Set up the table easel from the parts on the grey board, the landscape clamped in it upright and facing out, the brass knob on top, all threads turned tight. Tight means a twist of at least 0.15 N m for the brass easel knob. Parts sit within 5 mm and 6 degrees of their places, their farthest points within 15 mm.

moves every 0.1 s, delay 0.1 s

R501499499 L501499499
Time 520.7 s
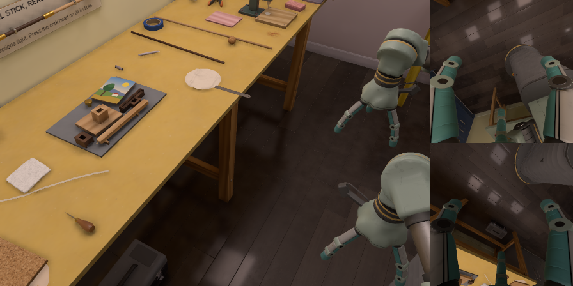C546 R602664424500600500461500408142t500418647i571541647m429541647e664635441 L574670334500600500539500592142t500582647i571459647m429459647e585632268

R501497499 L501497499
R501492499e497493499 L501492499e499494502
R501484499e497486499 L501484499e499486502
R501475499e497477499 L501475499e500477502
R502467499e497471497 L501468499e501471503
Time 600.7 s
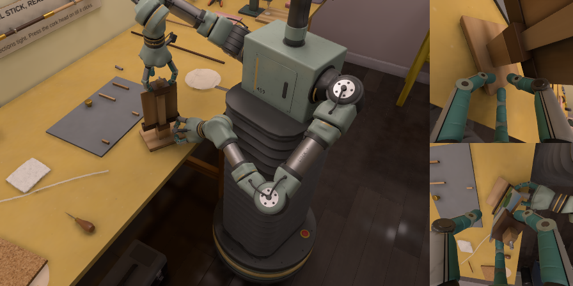C546 R450665476493599512549514414063t500453647i532514649m467514649e438612537 L463724481438557554457418538024t500520647i517490647m483490647e539708394

Ri510506500m491505500
Ri516509500m484509500
Ri517510500m483510500
R502499500i510507499m489508499
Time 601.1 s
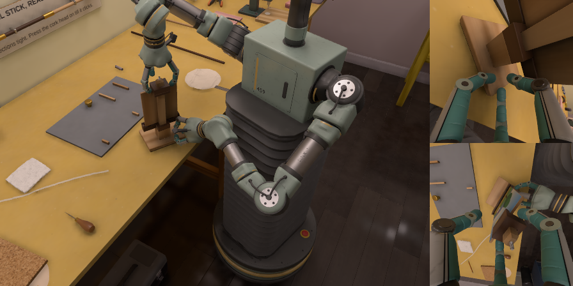C546 R450665476493599512549514414078t500453647i542520649m458520649e438612537 L463724481438557554457418538024t500520647i517490647m483490647e539708394

Ri500502498m500503498 Lm499495502
Ri495500498m505500498
Ri495500499m506499499 Li502496502
Li502496501
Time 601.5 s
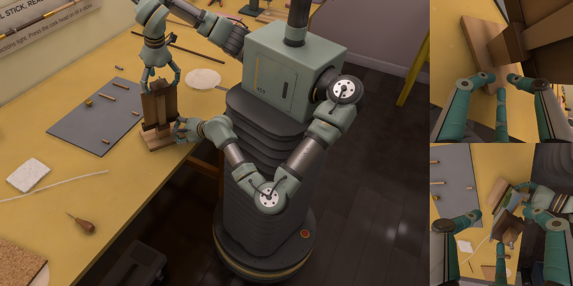C546 R450665476493599512549514414083t500453647i544524647m455524647e438612537 L463724481438557554457418538023t500520647i518490647m483490647e539708394

Rm502500500
hold
Li501496501
Lm498495501
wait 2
R502488499t500505500i493496499m507496499
R503476497500499500500i490494499m510494499 Lm498495501
R501460495500496500500t500505500i490495500m509495500
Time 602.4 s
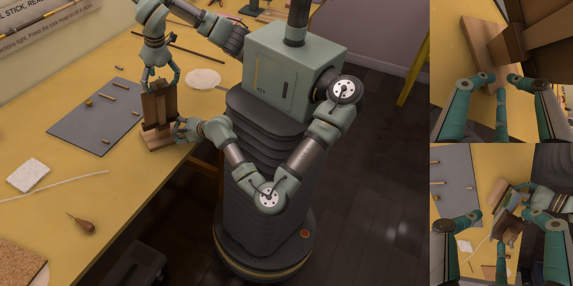C546 R450663476493599512549514414074t500456647i540523647m461522647e438612537 L463724481438557554457418538024t500520647i517490647m483490647e538708393

R496453495500491499500t500505500i496498500m504498500
R478462499500483497500t500505500i497499500m502499500
R458480504500474496500t500504499i495497499m505498499
R442502508499465495500t500510497i487492496m514492496
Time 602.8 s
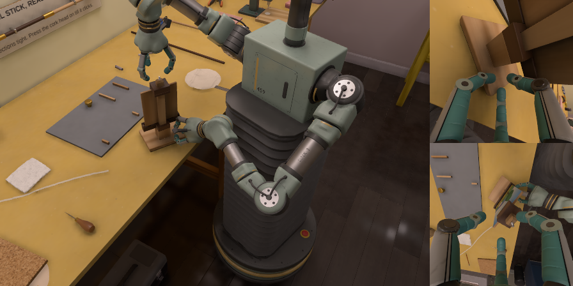C546 R447651475493599511558513420060t500462647i533519646m467519646e442605537 L463724481438557554457418538024t500520647i517490647m483490647e538708394

R435517511499458495500t500504499i496498499m504498499 Lm498495501
R435526512499453495500t500499501i504502501m496502501
R437530514499451495500t500495502
R439532516499449495500
